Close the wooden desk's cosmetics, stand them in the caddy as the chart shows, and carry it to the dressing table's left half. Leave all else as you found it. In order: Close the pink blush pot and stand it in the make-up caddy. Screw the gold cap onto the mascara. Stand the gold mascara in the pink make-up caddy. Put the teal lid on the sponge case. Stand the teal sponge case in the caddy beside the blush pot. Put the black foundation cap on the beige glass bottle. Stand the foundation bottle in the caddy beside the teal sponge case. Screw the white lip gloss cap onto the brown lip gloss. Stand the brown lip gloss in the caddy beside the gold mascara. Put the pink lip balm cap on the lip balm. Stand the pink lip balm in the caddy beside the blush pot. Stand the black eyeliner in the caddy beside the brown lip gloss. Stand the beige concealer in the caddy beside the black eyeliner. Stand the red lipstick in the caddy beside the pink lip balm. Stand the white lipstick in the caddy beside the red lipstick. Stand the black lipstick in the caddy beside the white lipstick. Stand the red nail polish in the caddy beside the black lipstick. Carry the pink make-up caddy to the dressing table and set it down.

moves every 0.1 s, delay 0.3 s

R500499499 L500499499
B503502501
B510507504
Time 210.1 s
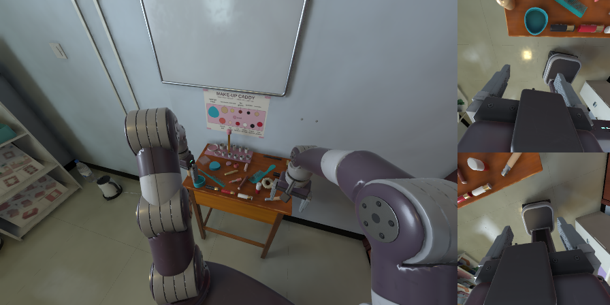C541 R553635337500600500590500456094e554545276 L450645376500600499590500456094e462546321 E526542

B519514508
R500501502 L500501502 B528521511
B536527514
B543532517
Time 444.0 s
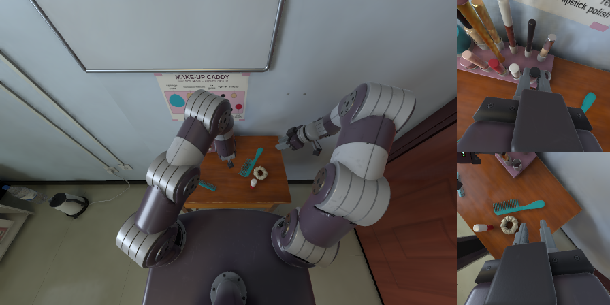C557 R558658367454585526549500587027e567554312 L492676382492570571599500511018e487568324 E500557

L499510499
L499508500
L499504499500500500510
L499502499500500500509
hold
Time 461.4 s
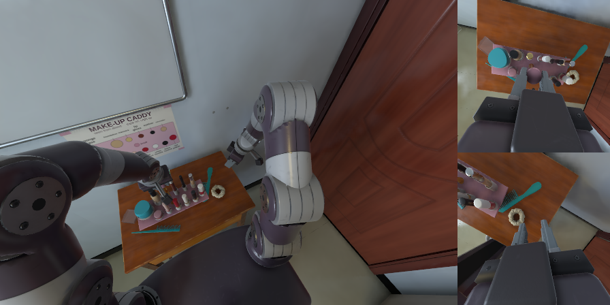C549 R489653366463592512532500595031e518544318 L427643325482594528585500553029e442536262 E469549

E388470
E418478
E452487
hold
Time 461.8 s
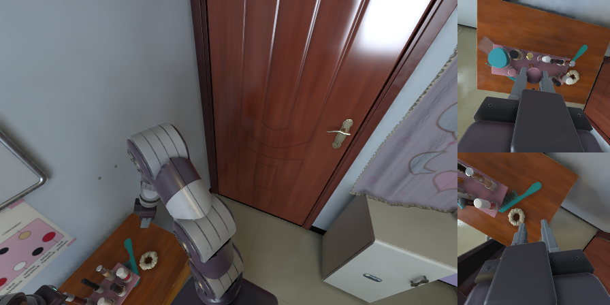C538 R409656328463592487467500594031e462547309 L386646258468594511534500594029e436539218 E431539

hold
hold
hold
hold
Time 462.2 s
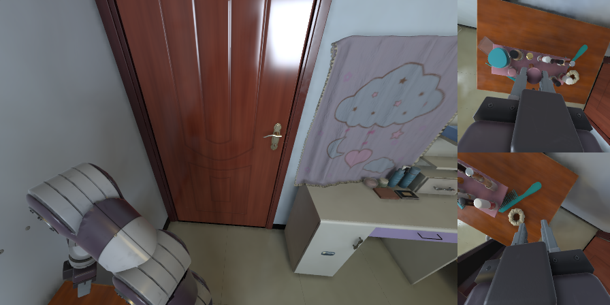C534 R386658298468592477441500581031e441549294 L383647224467594502506500600029e442541200 E414534

hold
E501500
E514503
E538509
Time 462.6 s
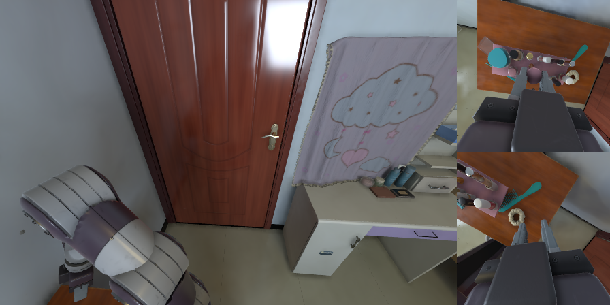C534 R385658298469592477441500581031e441549294 L383647224467594502506500600029e443541199 E414534

E568516
E599523
E625529
E645534
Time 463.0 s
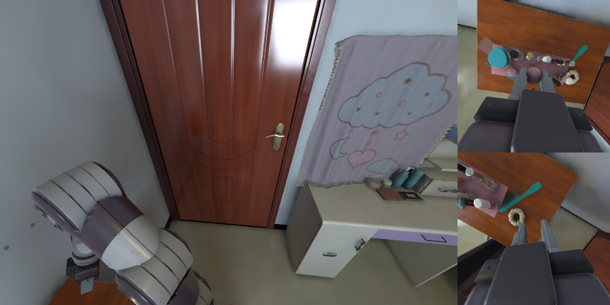C535 R389657304467592479446500584031e445549297 L383647230467594503511500599029e441540203 E417535

E656537
E658537
E651535
E636531
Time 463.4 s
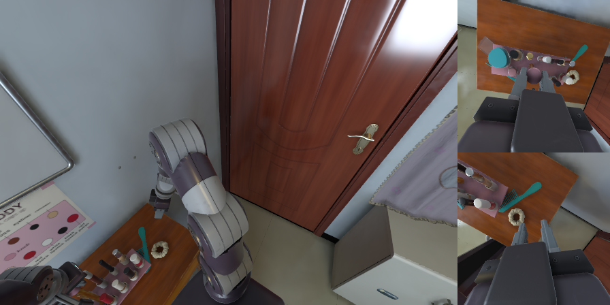C542 R447655354461592500500500600031e490546318 L402645295474594521563500577029e436538241 E450543

E612526
E582519
E548511
hold
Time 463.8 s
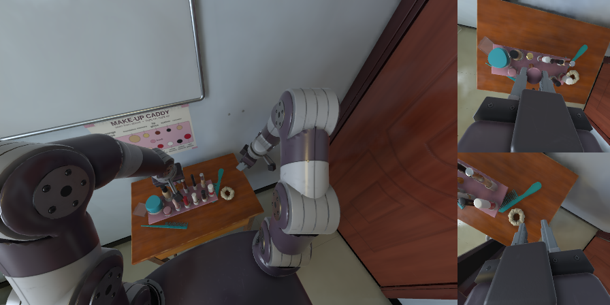C551 R531652363469592523560500580031e544543309 L460642344492594532597500524029e454535280 E487551

hold
hold
hold
hold
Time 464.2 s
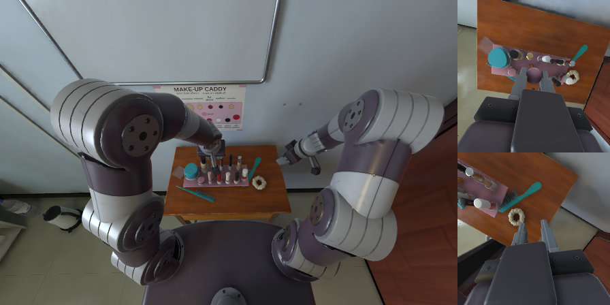C554 R559651354474592529576500565031e559543298 L485641350499594533600500502029e465534289 E500554

hold
B499500500
B491500497
B476499491
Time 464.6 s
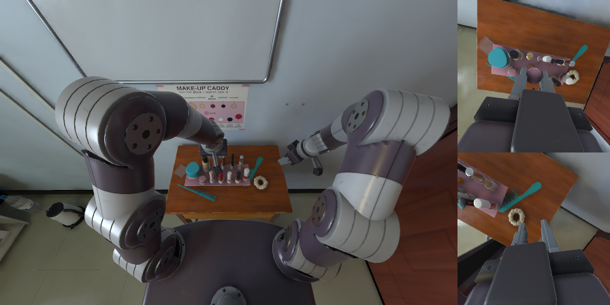C554 R559651354475592530576500565031e560543298 L485641351499594533600500502029e465534290 E500554

B461499485
B452499482
B449498481
B454498483
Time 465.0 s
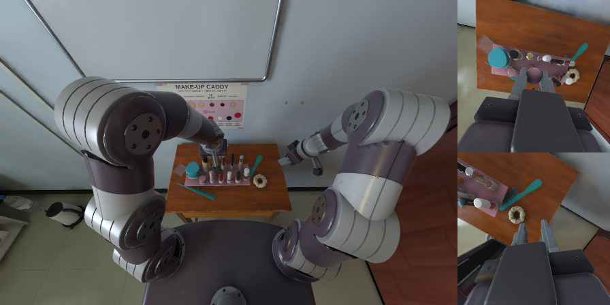C554 R559652352475592529576501565031e560542291 L485642349499594533600500502029e466534283 E500554

B466499487
B482500493
B494498495
B496494490
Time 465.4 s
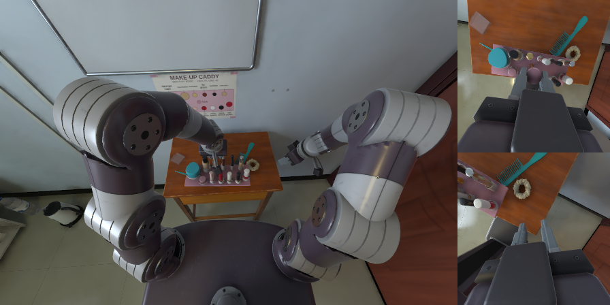C554 R559651355474592530576500565031e559543299 L485641351499594534600500502029e465535291 E500554

B491489480
B485484470
B479478460
B474474451
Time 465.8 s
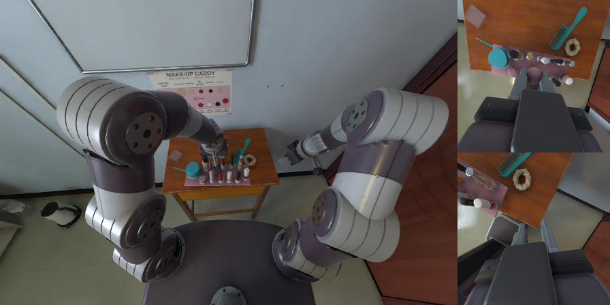C554 R560652354475592529576500565031e561543297 L486642351499594533600500502029e467535289 E500554

R501499499 B470470443
B467467436
B464464431
B462461426
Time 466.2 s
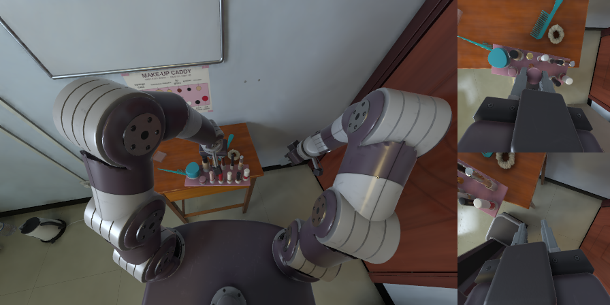C554 R559651353475592530576500565031e563543294 L485641350499594533600500502029e468534288 E500554

B460460423
B458459421
B457459420
B458459421
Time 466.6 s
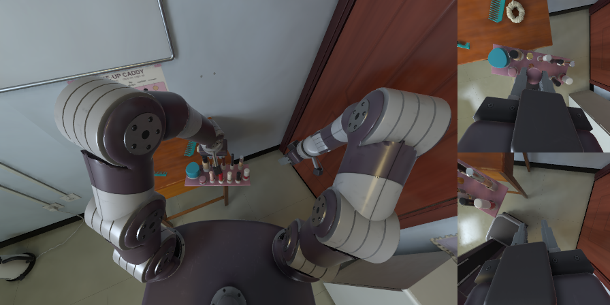C554 R559651353475592530576500565031e560543297 L485641350499594533600500502029e466534289 E500554

B459460423
B461462427
B464464431
B467467437
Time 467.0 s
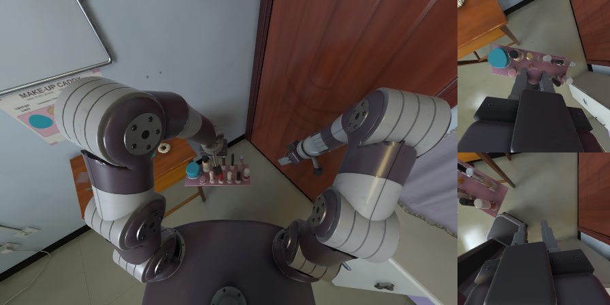C554 R559651354474592530576500565031e563543294 L485641350499594533600500502029e468534288 E500554

B471471444
B476475452
B480479461
B485484471
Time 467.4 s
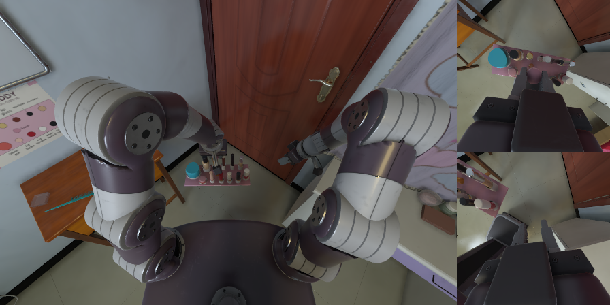C554 R559651354474592530576500565031e561543296 L485641351499594533600500502029e467534289 E500554

B490489481
B496495490
B500496495
B505491492
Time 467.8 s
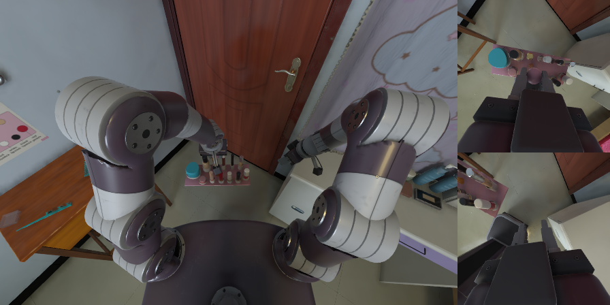C554 R559651354474592530576500565031e559543299 L485641351499594533600500502029e464535290 E500554

B509481485
B513472477
B516464470
B519457463
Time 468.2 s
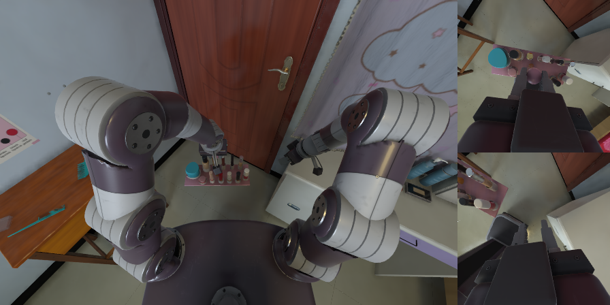C554 R560651354475592530576500565031e561543299 L486641351499594533600500502029e467535290 E500554

B521450458
B523445454
B525442451
B526439448
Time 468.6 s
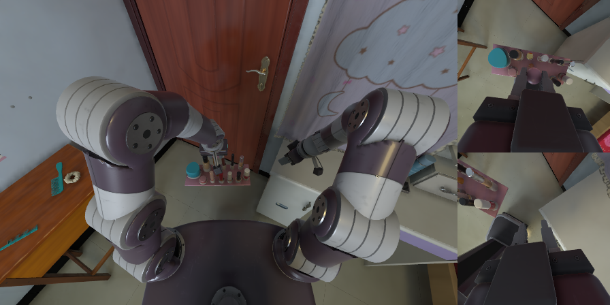C554 R560651354475592530576500565031e560543298 L486641351499594533600500502029e466535290 E500554

B526437447
B526437447
B526439449
B525442451
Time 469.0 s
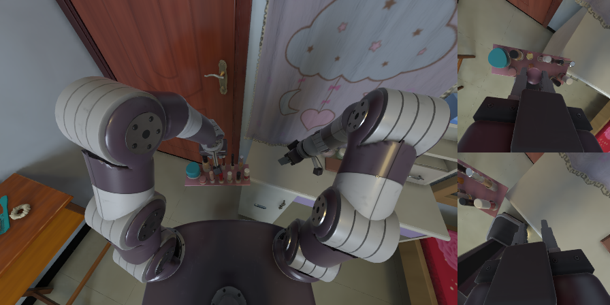C554 R559651354475592530576500565031e564543298 L485641350499594533600500502029e470534292 E500554

B523446454
B521452459
B518458464
B515465470
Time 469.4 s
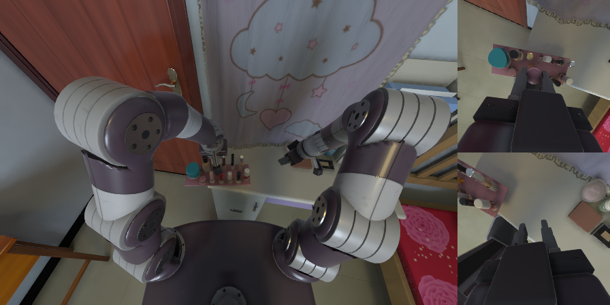C554 R559651354474592530576500565031e563543298 L485641350499594533600500502029e468534291 E500554

B512473477
B509482485
B505491492
hold
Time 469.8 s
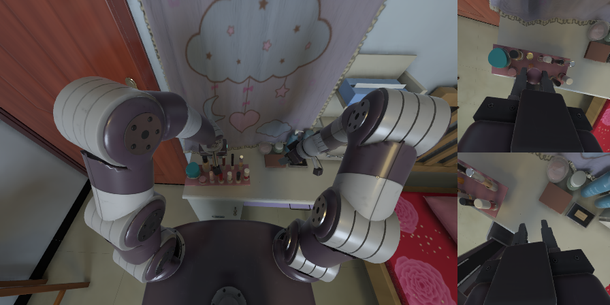C554 R559651354474592530576500565031e560542297 L485641350499594533600500502029e466534290 E500554

hold
hold
hold
hold
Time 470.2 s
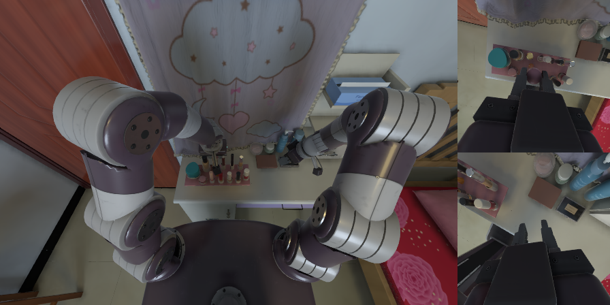C554 R559651354475592530576500565031e559542297 L485641350499594533600500502029e465534289 E500554

hold
hold
hold
hold
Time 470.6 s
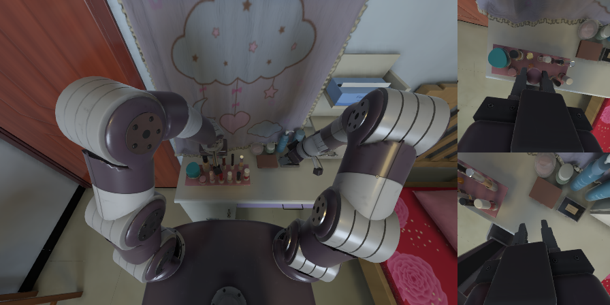C554 R559651354474592530576500565031e559543298 L485641351499594533600500502029e465535290 E500554

L500499499500500500505
L502509504500501500500
L504520508501502500500
L502524506501502500500
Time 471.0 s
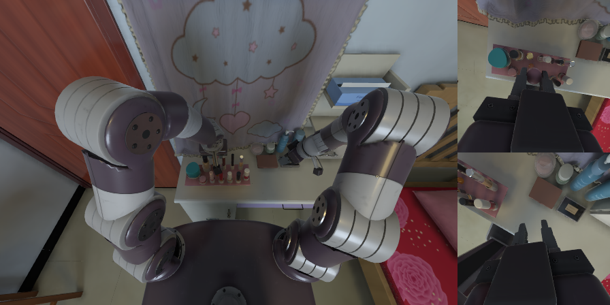C554 R559651354475592530576500565031e560543298 L485641351499594533600500502029e466535290 E500554

L500522501
L499516498
L500510498
L500506498
